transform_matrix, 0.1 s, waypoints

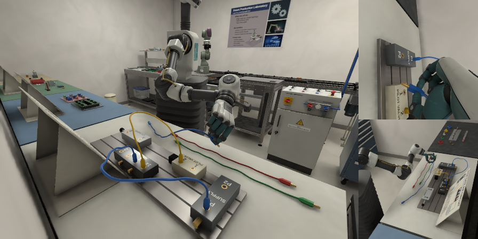R 333 -691 116, -44 -38 -81, 48 -86 15, 2, tips 19 35 106, 19 57 108, 6 45 63, -10 44 55, -22 42 50. Base. Camera 409 -1165 385, -34 86 -38, 93 37 0
matrix: 0.757 0.483 -0.441 0.333 0.327 -0.863 -0.385 -0.691 -0.566 0.147 -0.811 0.116; gripper: 0.002; thumb: 0.019 0.035 0.106; index: 0.019 0.057 0.108; middle: 0.006 0.045 0.063; ring: -0.010 0.044 0.055; little: -0.022 0.042 0.050
base: 0.000 0.000 0.000

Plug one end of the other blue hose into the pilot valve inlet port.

matrix: 0.647 0.550 -0.528 0.317 0.380 -0.833 -0.402 -0.725 -0.661 0.060 -0.748 0.112; gripper: 0.000; thumb: 0.020 0.046 0.100; index: 0.022 0.045 0.100; middle: 0.006 0.045 0.062; ring: -0.011 0.044 0.054
base: 0.000 0.000 0.001
